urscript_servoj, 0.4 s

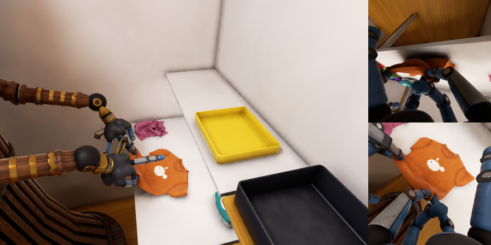R joints 1 -28 -12 102 12 -44 91, 413 -59 914, 46 32 -83, 8 -95 -31, 1, tips 0 -10 179, 146 0 158, 1 11 178, 26 0 113. L joints 1 -24 -3 97 28 -51 -77, 431 104 899, 39 -40 -83, -30 80 -53, 1, tips 0 6 176, 139 0 161, -1 -15 181, 26 0 113. Torso joints 737. Camera 395 -660 1615, 30 75 -59, 94 -35 3
servoj([0.0126, -0.4914, -0.2107, 1.7725, 0.2161, -0.7594, 1.5951]) # right
rq_move(253) # right
set_thumb([0.000, -0.010, 0.179]) # right
set_index([0.146, 0.000, 0.158]) # right
set_middle([0.001, 0.011, 0.178]) # right
set_ring([0.026, 0.000, 0.113]) # right
servoj([0.0114, -0.4169, -0.0585, 1.7007, 0.4890, -0.8947, -1.3464]) # left
rq_move(254) # left
set_thumb([0.000, 0.006, 0.176]) # left
set_index([0.139, 0.000, 0.161]) # left
set_middle([-0.001, -0.015, 0.181]) # left
set_ring([0.026, 0.000, 0.113]) # left
set_torso([0.737])

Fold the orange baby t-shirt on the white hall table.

servoj([0.0139, -0.4929, -0.2126, 1.7786, 0.2131, -0.7649, 1.5978]) # right
rq_move(255) # right
set_thumb([0.000, -0.003, 0.174]) # right
set_middle([0.000, 0.006, 0.175]) # right
set_ring([0.026, 0.000, 0.114]) # right
servoj([0.0113, -0.4203, -0.0576, 1.7097, 0.4863, -0.9008, -1.3443]) # left
rq_move(255) # left
set_thumb([0.000, 0.003, 0.174]) # left
set_index([0.140, 0.000, 0.160]) # left
set_middle([0.000, -0.006, 0.176]) # left
set_ring([0.025, 0.000, 0.113]) # left
